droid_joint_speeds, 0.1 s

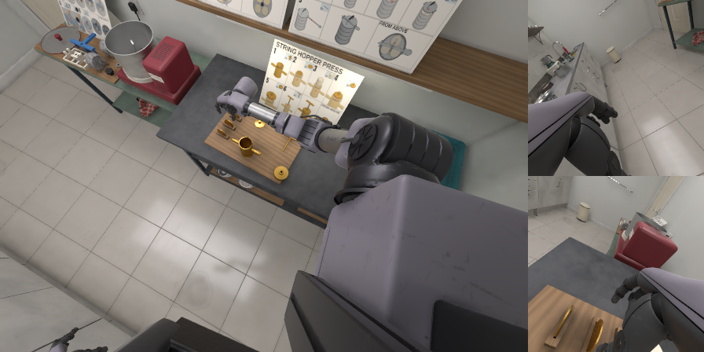R joints 13 30 71 30 -49 10, 535 -520 110, 3 11 -99, 95 -30 0, 40, tips 15 9 124, 24 84 126, 5 44 74, -11 40 66, -27 38 59. L joints 21 20 75 22 -60 -6, 593 424 151, 0 0 -100, -100 0 0, 96, tips 15 12 123, 26 -105 124, 5 -106 125, -16 -106 122, -40 -102 103. Torso joints 607. Base. Camera 178 -49 892, 11 -29 -95, -94 -34 0

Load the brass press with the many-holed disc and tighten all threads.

[0.01, 0.00, -0.05, 0.01, 0.03, -0.03, 0.58, 0.000, 0.000, 0.000, 0.000, 0.000, 0.000, 0.000, 0.000, 0.000, 0.000, 0.000, 0.000, 0.000, 0.000, 0.000, 0.00, -0.02, 0.00, -0.01, 0.00, 0.00, 0.00, 0.000, 0.000, 0.000, 0.000, 0.000, 0.000, 0.000, 0.000, 0.000, 0.000, 0.000, 0.000, 0.000, 0.000, 0.000, 0.000, 0.000, 0.000, 0.00]
